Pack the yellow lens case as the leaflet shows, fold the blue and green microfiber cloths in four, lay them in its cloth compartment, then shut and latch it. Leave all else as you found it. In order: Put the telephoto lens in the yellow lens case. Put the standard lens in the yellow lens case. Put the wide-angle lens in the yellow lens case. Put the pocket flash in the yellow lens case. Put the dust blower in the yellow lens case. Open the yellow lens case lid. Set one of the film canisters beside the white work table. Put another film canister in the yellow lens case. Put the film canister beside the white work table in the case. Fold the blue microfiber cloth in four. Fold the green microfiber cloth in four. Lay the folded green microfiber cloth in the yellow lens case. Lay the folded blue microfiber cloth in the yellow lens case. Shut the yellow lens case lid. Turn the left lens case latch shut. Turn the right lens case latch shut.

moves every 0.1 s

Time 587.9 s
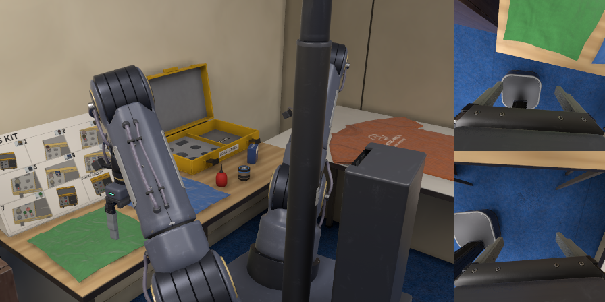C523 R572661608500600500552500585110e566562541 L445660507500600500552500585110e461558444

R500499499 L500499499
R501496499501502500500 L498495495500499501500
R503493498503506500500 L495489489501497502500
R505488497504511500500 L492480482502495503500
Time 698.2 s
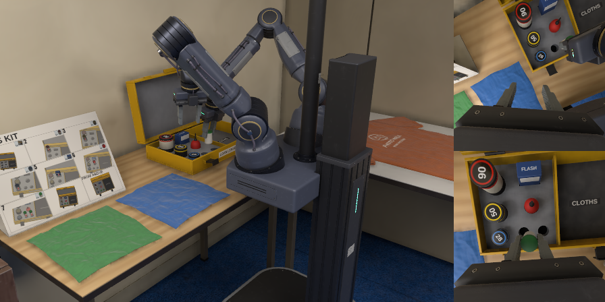C523 R485671696483597515563499578032e547563719 L472644654494599513594502533050e469554576

R489513491 L519525459494510498500e506499484
R492514493 L519525460494511498496e505500486
R496514496 L518525459493511497500e504501488
R499514499 L518524462493510497500e503502490
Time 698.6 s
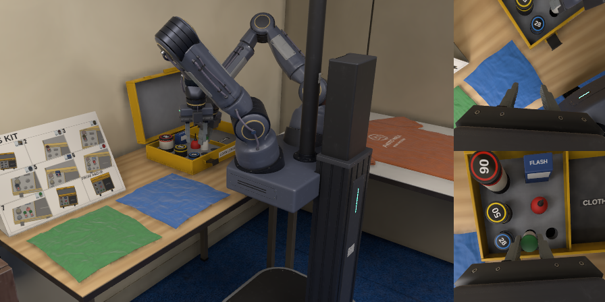C523 R482677693483597515563499578032e540567718 L479655637499600504598501518046e472554569

R501511500 L515520469495508498500e501502493
R501507500 L511514478497506499500e500502496
L506506488498503500500
R501501500 L503501496499501500497
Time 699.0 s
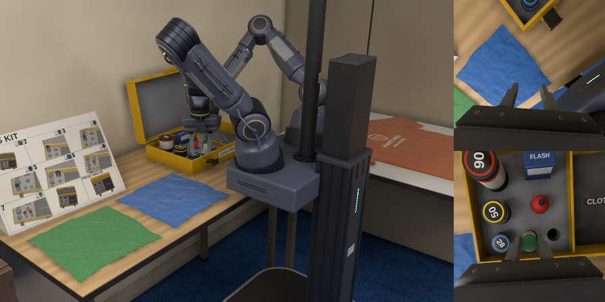C523 R482680693483597515563499578032e538569718 L483660629500600500599500511046e473554567

L501499500499500500497
L501499500500500500497
L501499500500500500497
L501500500
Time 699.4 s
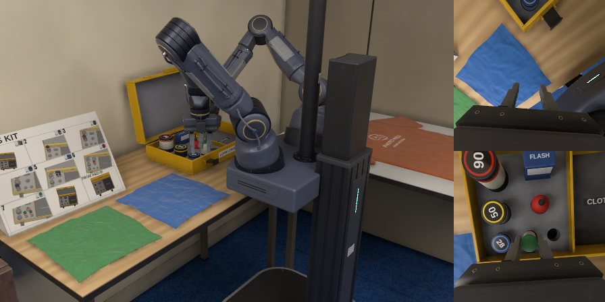C523 R482680693483597515563500578032e538569718 L483660629500600500599500510043e473554567

hold
hold
L501499500
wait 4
R502500501 L502499501
hold
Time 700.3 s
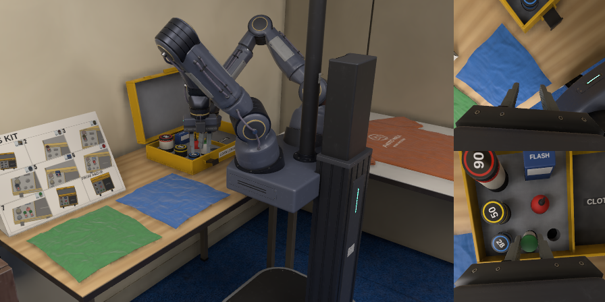C523 R482680693483597515563500578032e538569718 L483660629500600500599500510043e472554567

hold
R501499500
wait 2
R501502500
R501505500
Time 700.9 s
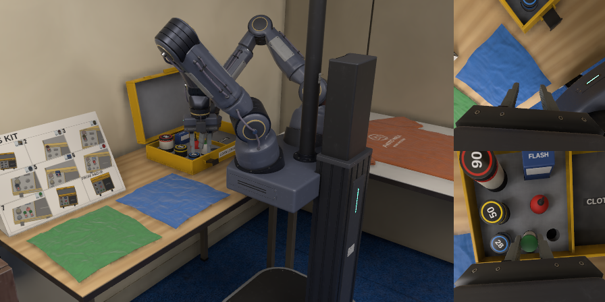C523 R482681694483597515563499578032e538569718 L483660629500600500599500510043e472554568

R501508500
R501510500
R501511500
R501510500
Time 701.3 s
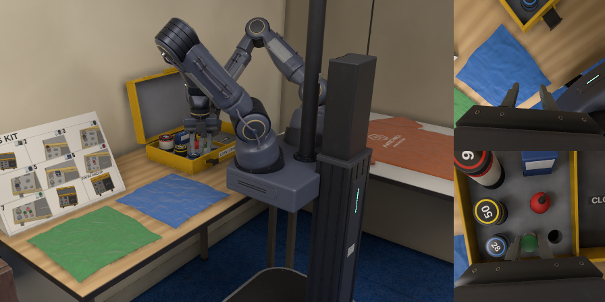C523 R482685694483597515563499578032e536571718 L483660629500600500599500510043e472554568

R501508500
R501506500
hold
hold
R501501500499500500514
